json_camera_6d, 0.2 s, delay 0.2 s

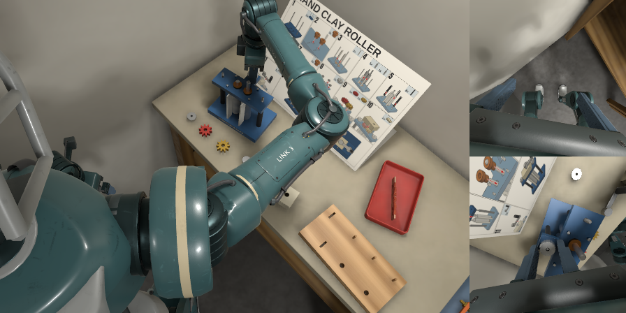R 48 -220 1029, -2 45 89, -8 89 -45, 34. L -376 86 1018, -1 29 96, 99 13 -3, 110. Base. Camera 981, 3 -45 -89
{"right": {"position": [0.048, -0.220, 1.029], "rotation": [0.996, 0.086, -0.016, -0.084, 0.890, -0.448], "gripper": 0.034}, "left": {"position": [-0.376, 0.086, 1.018], "rotation": [0.133, -0.949, 0.286, 0.991, 0.130, -0.027], "gripper": 0.110}, "base": [0.000, 0.000, 0.000]}

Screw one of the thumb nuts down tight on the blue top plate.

{"right": {"position": [0.048, -0.220, 1.029], "rotation": [0.703, -0.628, 0.333, 0.711, 0.638, -0.297], "gripper": 0.034}, "left": {"position": [-0.377, 0.086, 1.018], "rotation": [0.133, -0.949, 0.286, 0.991, 0.131, -0.027], "gripper": 0.110}, "base": [0.000, 0.000, 0.000]}
